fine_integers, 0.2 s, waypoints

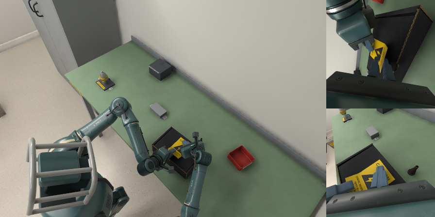R 577 51 93, 9 77 -63, 99 -11 0, 0. L 491 32 98, 81 26 -53, -50 -17 -85, 13. Base. Camera 199 -409 1136, 29 54 -79, 88 -48 0
57690,5107,9269,-17930,-16092,-8606,0,49144,3162,9781,-17999,13017,-7218,1321,0,0,0

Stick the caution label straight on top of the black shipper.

57729,5039,8582,-18040,-16136,-8438,0,48555,2918,10283,-18027,13029,-7235,1321,15,-8,3
